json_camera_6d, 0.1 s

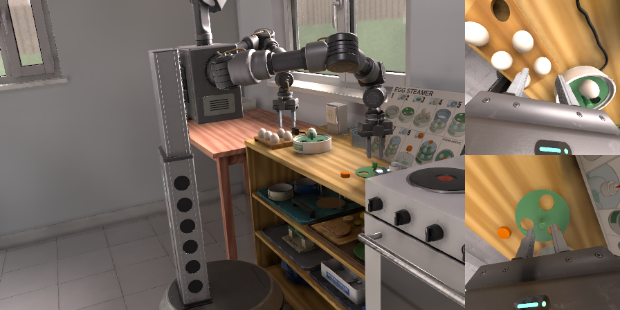R 512 -3 1620, 9 96 27, 100 -9 -1, 32. L 253 -141 2094, 10 96 27, 87 5 -49, 55. Base. Camera 557, -9 -96 -27
{"right": {"position": [0.512, -0.003, 1.620], "rotation": [-0.019, -0.271, 0.962, 0.996, -0.090, -0.006], "gripper": 0.032}, "left": {"position": [0.253, -0.141, 2.094], "rotation": [0.483, -0.282, 0.829, 0.870, 0.050, -0.490], "gripper": 0.055}, "base": [0.000, 0.000, 0.000]}

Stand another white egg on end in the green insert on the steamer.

{"right": {"position": [0.512, -0.003, 1.620], "rotation": [-0.019, -0.271, 0.962, 0.996, -0.091, -0.006], "gripper": 0.032}, "left": {"position": [0.253, -0.140, 2.094], "rotation": [0.482, -0.282, 0.830, 0.871, 0.050, -0.489], "gripper": 0.055}, "base": [0.000, 0.000, 0.000]}
